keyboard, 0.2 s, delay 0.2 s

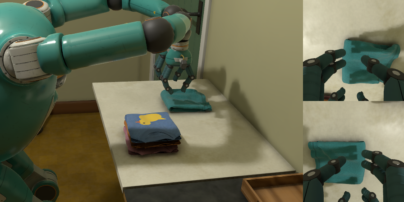R 123 551 1331, 3 100 1, -98 4 -21, 29, tips 0 -23 145, 12 23 146, -12 23 146. L 100 551 1434, 2 100 1, 97 -3 22, 28, tips 0 23 145, 12 -23 146, -12 -22 146. Base. Camera 1418, 2 41 91, 100 -6 0

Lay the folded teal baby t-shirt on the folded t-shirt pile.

R> a6 f8 e1 l1 x4 thumb 0 1 0 index 0 -1 1 middle 0 -1 0 L> a4 f8 i1 e1 l1 x4 thumb 0 -1 1
